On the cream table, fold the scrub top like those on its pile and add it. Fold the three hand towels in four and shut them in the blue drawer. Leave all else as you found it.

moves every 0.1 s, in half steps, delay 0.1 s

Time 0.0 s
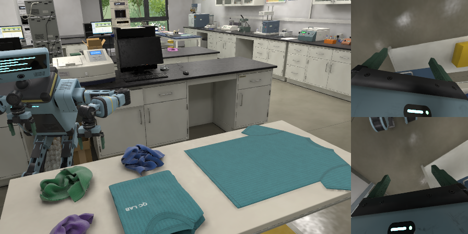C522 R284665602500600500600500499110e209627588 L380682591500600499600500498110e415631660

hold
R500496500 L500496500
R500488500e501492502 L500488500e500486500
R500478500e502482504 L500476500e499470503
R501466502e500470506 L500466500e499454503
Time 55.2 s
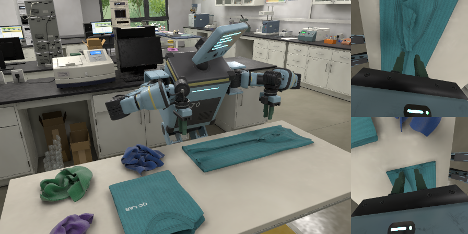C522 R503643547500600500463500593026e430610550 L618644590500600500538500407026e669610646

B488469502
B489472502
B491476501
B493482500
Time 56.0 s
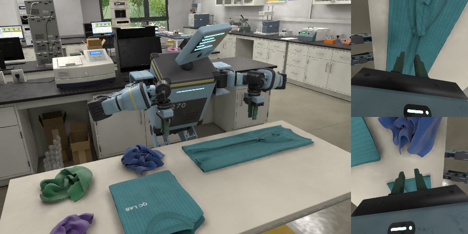C522 R485643547500600500462500593026e410610549 L600643590500600500538500408026e648610646

hold
hold
R500498500 L500498500
R500486500e507512497 L500486500e497512493
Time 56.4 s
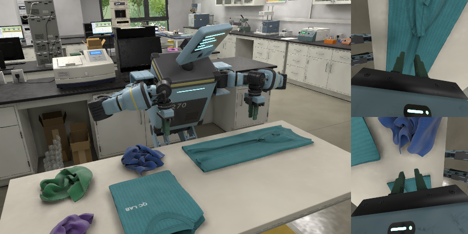C522 R485643547500600500462500593026e411610549 L600643590500600500538500408026e649610646

R500468500e514516496 L500468500e492518486
R500456500497500499500e517504499 L499456498497500499500e488508486
R500452500e516492502 L499452498e487494490
R500458500e514486503 L501458502e488488492
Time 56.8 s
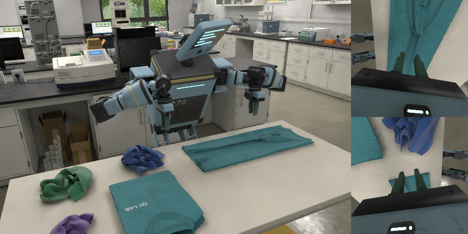C522 R485635547500600499462501593026e413611549 L600636590500600498538498408026e647612644

R500472500503500501500e509484505 L501472502503500501500e490488498
Re502492506 L500492500e494494500
R499500498
hold
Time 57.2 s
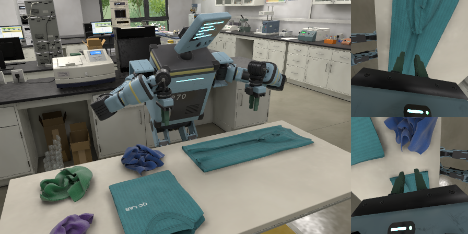C522 R485631547500600500462500593026e415608550 L600631590500600500538500408026e645609643

hold
R500498500
R501500502500502500504 L497500497500502500504
R506506510500512500500e502492499 L480506478500512500500e492492475
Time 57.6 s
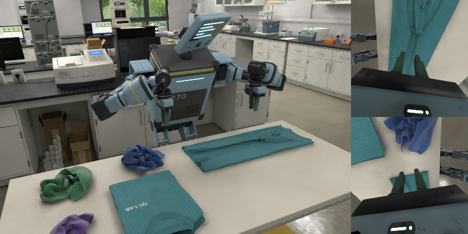C522 R485631547500600500462500593026e415609550 L600631590500600500538500408026e645610643

R515514520500524500500e503484497 L461514458500524500500e485480454
R518518523500532500500e503480497 L448518448500532500500e481472443
R517518525502534499500e505482496 L447518444500534500500e476468441
R517516525502532499500e505480496 L447516444500532500500e474466442
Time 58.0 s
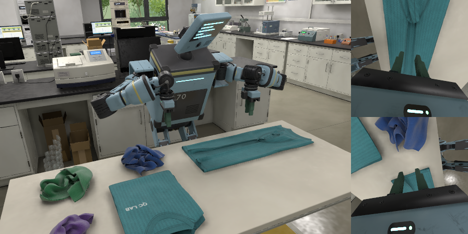C522 R488634551499600500480500598030e415606549 L591634581500600500520500402030e642606635

R517518525500532500500e507480495 L447518446498532501500e471466445
R519518525500532500500e508480494 L447518446498532501500e467470447
R519516525502532499500e511482495 L449516445498532501500e462484444
R519518525502532499500e515490494 L448518443500532500500
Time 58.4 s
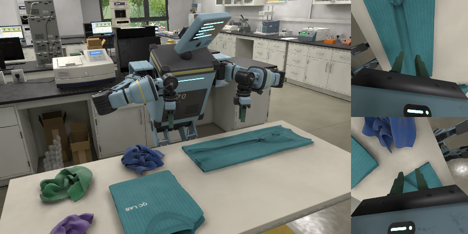C522 R492638557499600500505500600030e417602548 L580638569500600500496500400030e635599623

R517518525499532498500 L447518444500532500500
R517518525499532498500 L447518446498532501500
R519518525502532499500 L448518448498532501500
R519518525502532499500 L449516445498534501500
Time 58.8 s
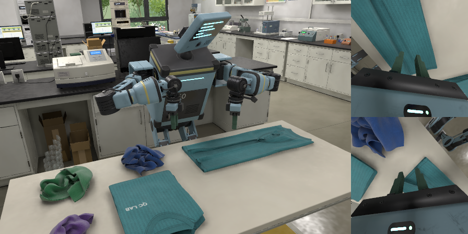C522 R496642562500600500529500596030e421601546 L568642557500600500472500404030e625600610

R517518525500532500500 L447516444498534501500
R516516524500532500500 L447518444498532501500
R519516525500532500500 L447518444500532500500
R517518525500532500500 L447518444500532500500
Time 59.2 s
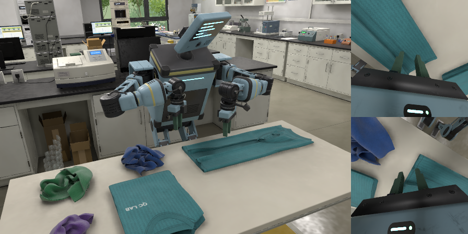C522 R500646567500600500551500586030e426603545 L556646545500600500449500414030e612601601

R517518525502532499500 L447518446498532501500
R519518525502532499500 L447518446498532501500
R519520525500532500500 L449520445497532499500e425494470
R517532519500532500500 L455532458497532499500
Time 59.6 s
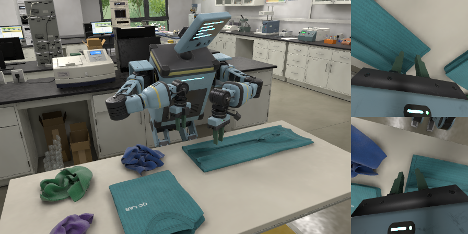C522 R504650573500600500570500571030e432606543 L545650534500600501429501429030e596602593

R514544514500532500500e515522500 L460544476498530501500
R515550511500530500500e512528502 L463550483498530501500
R515554509500530500500e512532504 L463552485498530501500
R515554509502530499500 L463554485498530501500
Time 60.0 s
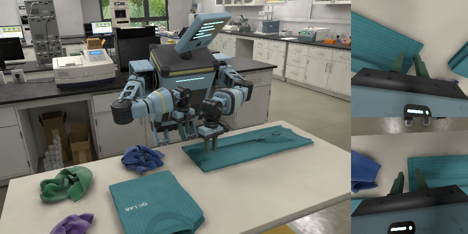C522 R507659576499600500585501552030e437611543 L536659528500600500415500448030e583604590

R515550509499530498500 L464552487500530500500
R509532507499518498500 L477532492500518500500
L492510497498506501500
hold
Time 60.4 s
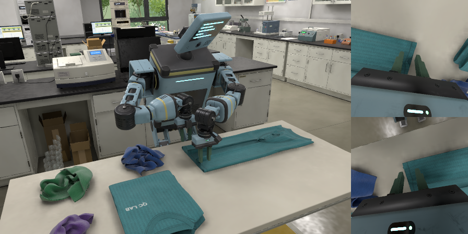C522 R509668577500600500593500537030e440618544 L530668526500600500407500463030e574609589

R500500500500500500500 L500500500
R500502500 L500502500
R501518497 L504516498
R505534496 L507530497
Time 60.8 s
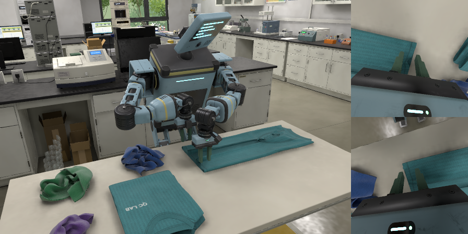C522 R510669577500600500593500537030e439618544 L530668526500600500407500463030e574609589

R505544496 L507538497
R503544497 L508538499
R501534497 L506530500
R502522499 L502520499
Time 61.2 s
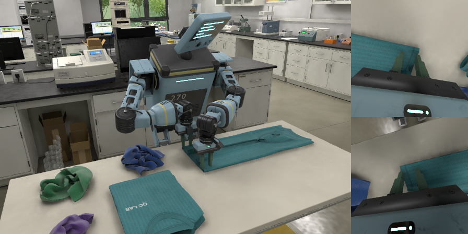C522 R510678577500600500593500537030e439623546 L532676525500600500407500463030e574613590

R502514499 L499514498
R500514500 L500514500
L500510500
R500508500 L500510500
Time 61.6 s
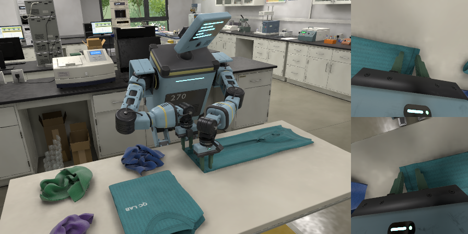C522 R510680577500600500593500537030e439625547 L532678525500600499407500463030e573615590

hold
hold
L500508500
L500506500
hold
L500506500
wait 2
R500508500502500499492 L500506500502500499492
hold
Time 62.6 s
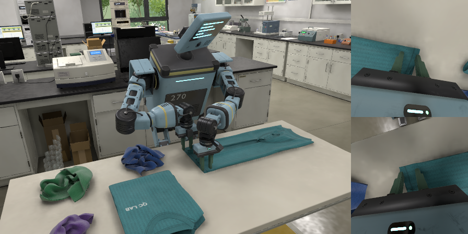C522 R511680577500600500593500537029e439625547 L532678525500600499407500463030e573615590

R498508501500500500492
L500506500500500500492
R500508500501500502494
R500508500503500501500 L501506502500500500494
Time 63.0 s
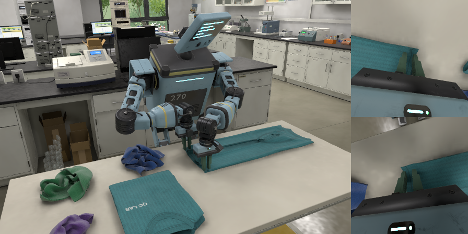C522 R510680576500600499593500537010e439625547 L532678525500600499407500463015e573615590

R500508500502500499496
L500506500503500501497
R501508502500500500497
L500504500500500500497
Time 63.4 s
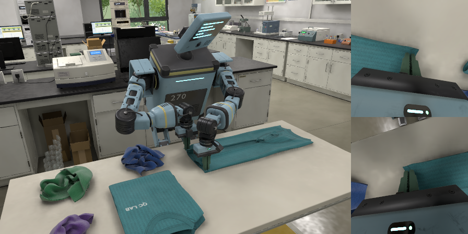C522 R510680576500600500593500537000e439625547 L532679525500600500407500463003e573615590

hold
hold
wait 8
R498498501 L500498500
R498490501 L500490500
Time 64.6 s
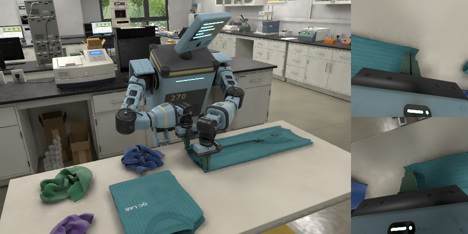C522 R510680576500600499593500537000e439625547 L532678525500600500407500463002e573615590

R500484500e502486495 L500486500
R501480502 L500484500
L500490500
R500496500 L500496500
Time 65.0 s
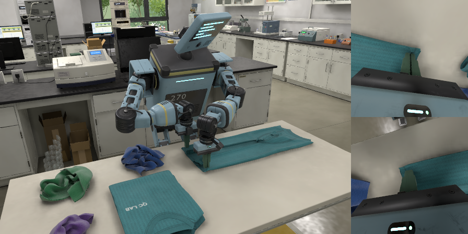C522 R510677577500600500593500537000e439623546 L532675525500600500407500463002e574614590

hold
hold
R504502498500500500540 L503502503500500500540
R506502500500500500540 L506502504500500500540
R509502501500500500540 L507502506500500500540
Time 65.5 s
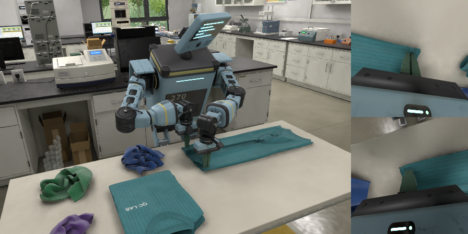C522 R511677576500600500593500537002e440622546 L532675525500600500407500463008e574613590

R507502501500500500536 L507502506500500500530
R508502503 L507502506
R508502503 L506502504
L503502503
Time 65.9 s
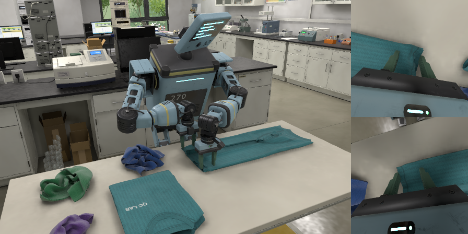C522 R512677577500600500593500537052e441623546 L534676526500600499407500463053e577614590

R502500499
hold
hold
R500502500
R500506500
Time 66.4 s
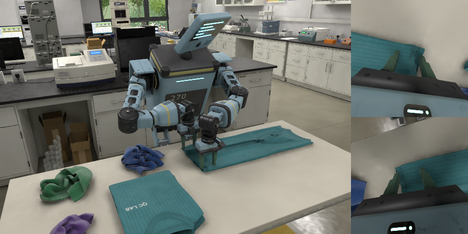C522 R513677577500600500593500537052e442623546 L534676527500600500407500463053e578614590

R500510500 L500506500
R500514500 L500514500
R500516500 L500516500
R500514500 L500514500
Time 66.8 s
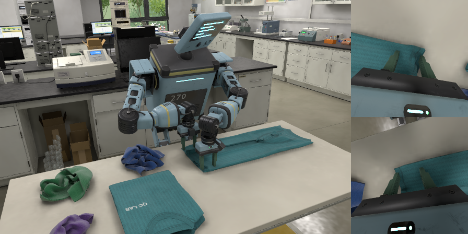C522 R513680577500600500593500537052e442624546 L534678527500600500407500462053e577615590

R500510500 L500510500
hold
hold
R500506500502500499492 L500506500500500500492
hold
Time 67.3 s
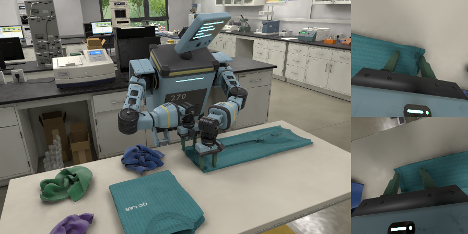C522 R513680577500600499593500537052e442625546 L534679527500600499407500463053e577615590

L500506500501500502492
R498508501500500500492
L500506500500500500492
R500506500502500499492
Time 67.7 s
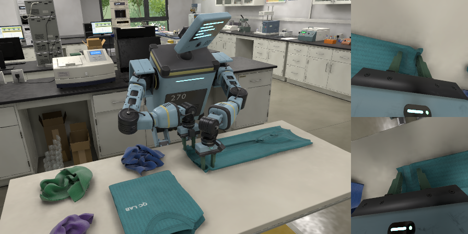C522 R513680577500600500593500537037e442625546 L534679527500600500407500463038e577615590

L500506500500500500492
R499508498500500500492
L499506498501500502492
R498506501500500500492
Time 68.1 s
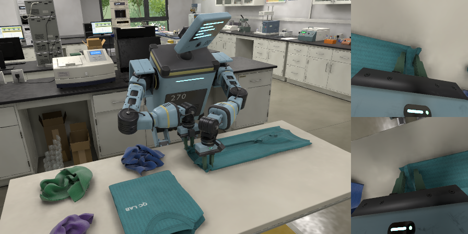C522 R513680577500600500593500537022e442625546 L534679527501600499407500463023e577615590

L500506500500500500494
R498508501503500501494
L500506500500500500496
R500508500500502500497
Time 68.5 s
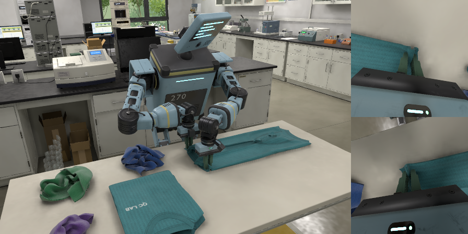C522 R513680577500600500593500538009e442625546 L534679527500600499407500463011e577615590

L500506500501500502497
R498508501500500500497
hold
hold
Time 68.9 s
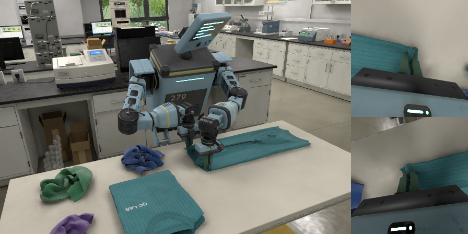C522 R513680577500600500593500537007e442625546 L534679527500600499407500463007e577616590

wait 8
R503486501 L504484500
R508464503 L510464502
R513452505 L515452505500500500500
R516452508 L516452508
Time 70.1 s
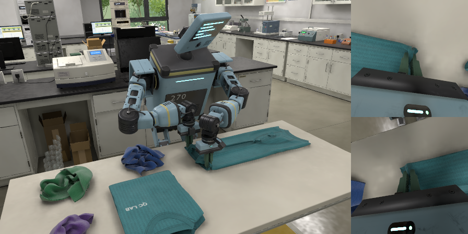C522 R514677577500600500593500537007e443623546 L535675527500600500407500463007e579614590

R519454509e530472490 L518454508
R519454509501500502500 L520456507
R526452511500500504500 L527452508501500502500
R534450514498500505500 L533450512498500505500
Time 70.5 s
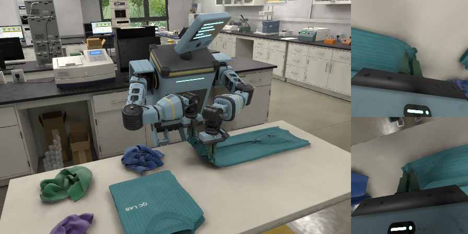C522 R518666579500600500593500537006e449618543 L539665529500600500407500463007e585610590

R537450517498500505500e562448494 L537450515498498505500e554476516
R537452517499500507500e561434496 L537452517499498507500e552476515
R537460515499500507500e559438502 L537460515499500507500
R535468516499500507500e557446507 L536470513497500508500
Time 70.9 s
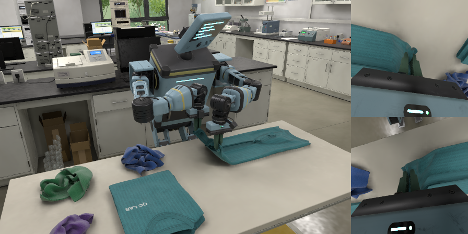C522 R526655582496600498593505537006e462608542 L546653532496600498407495463007e596605593

R534474514497500508500e554460510 L536474513497500508497
R534474514497500508500e553470513 L536474513499500507500
R535474516499500507500e549462514 L534474514499500507500
R532474515498500505500e546452518 L531476513499500507500
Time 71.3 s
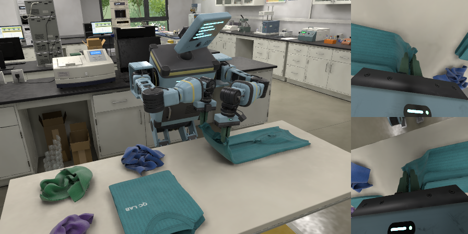C522 R533649585490599496592511537006e474598544 L554647535490599496408489463007e606603597

R521484509e526466511 L521484509
L508496503
hold
hold
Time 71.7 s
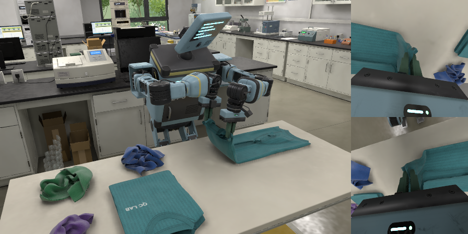C522 R538646587487599495592514536006e480592546 L559644537487599495408486464007e611603600

L500500500498498501500
hold
R500500500499500503500
R500500500
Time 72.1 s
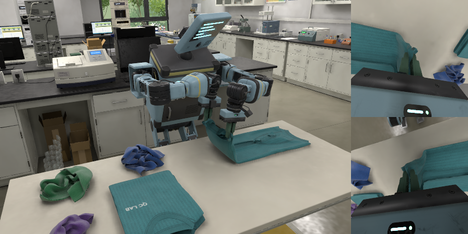C522 R538646587488599495592513537006e480592546 L559644537487599495408486463007e611603600

hold
hold
B500501500
B500503500
B500506500
